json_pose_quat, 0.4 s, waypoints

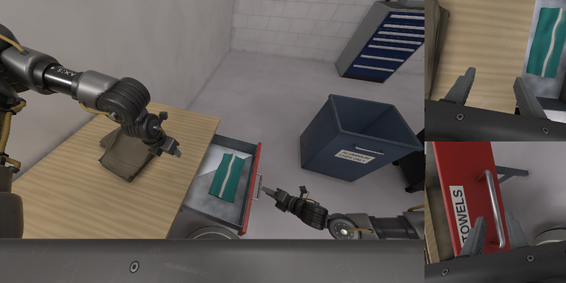R 362 -264 722, 62 50 -61, -21 -64 -74, 31. L 444 166 944, 25 -11 -96, -40 -91 0, 60. Base. Head 0 52. Camera 125 0 1416, 62 0 -79, 0 -100 0
{"right": {"position": [0.362, -0.264, 0.722], "rotation": [0.358, -0.865, 0.232, -0.262], "gripper": 0.031}, "left": {"position": [0.444, 0.166, 0.944], "rotation": [0.027, 0.969, -0.205, 0.135], "gripper": 0.060}, "base": [0.000, 0.000, 0.000], "head": [0.002, 0.907]}

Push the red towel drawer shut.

{"right": {"position": [0.385, -0.246, 0.699], "rotation": [0.360, -0.865, 0.233, -0.262]}}
